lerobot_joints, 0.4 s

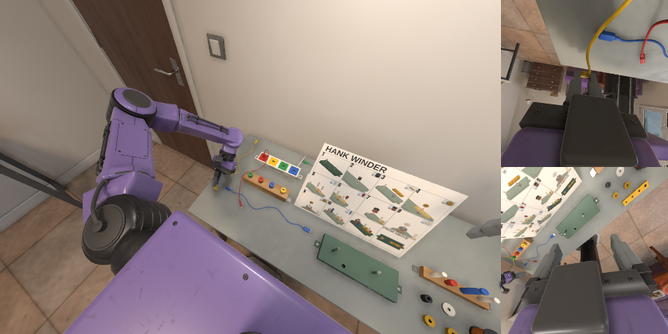R joints 154 77 52 120 65 133 -158, 381 -330 383, 0 0 -100, -48 -88 0, 94. L joints 105 55 37 97 -27 -103 60, 329 343 76, -69 -3 -73, 4 -100 0, 16. Torso joints 787. Base. Camera 112 38 712, 48 30 -82, 53 -85 0
{"right_j1.pos": 154.3, "right_j2.pos": 77.1, "right_j3.pos": 51.7, "right_j4.pos": 120.5, "right_j5.pos": 64.7, "right_j6.pos": 133.0, "right_j7.pos": -158.1, "right_grip.pos": 100, "left_j1.pos": 105.2, "left_j2.pos": 55.2, "left_j3.pos": 36.5, "left_j4.pos": 97.4, "left_j5.pos": -27.4, "left_j6.pos": -103.2, "left_j7.pos": 60.2, "left_grip.pos": 17, "t1.pos": 787.4, "forward.pos": 0.0, "left.pos": 0.0, "turn_left.pos": 0.0}

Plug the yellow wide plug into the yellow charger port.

{"right_j1.pos": 154.2, "right_j2.pos": 77.1, "right_j3.pos": 51.7, "right_j4.pos": 120.3, "right_j5.pos": 64.7, "right_j6.pos": 132.8, "right_j7.pos": -158.2, "right_grip.pos": 100, "left_j1.pos": 124.5, "left_j2.pos": 63.8, "left_j3.pos": 41.4, "left_j4.pos": 113.7, "left_j5.pos": -43.2, "left_j6.pos": -95.7, "left_j7.pos": 70.7, "left_grip.pos": 0, "t1.pos": 787.5, "forward.pos": 0.0, "left.pos": 0.0, "turn_left.pos": 0.0}
